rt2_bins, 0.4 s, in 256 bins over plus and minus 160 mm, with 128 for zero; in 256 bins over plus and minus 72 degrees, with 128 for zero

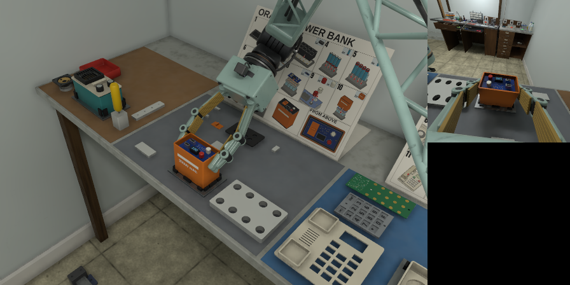R 730 -345 73, 0 82 -57, 100 0 0, 99. Camera 261 115 643, 52 -57 -64, -73 -69 1

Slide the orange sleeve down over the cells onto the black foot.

0 128 128 130 128 128 128 93
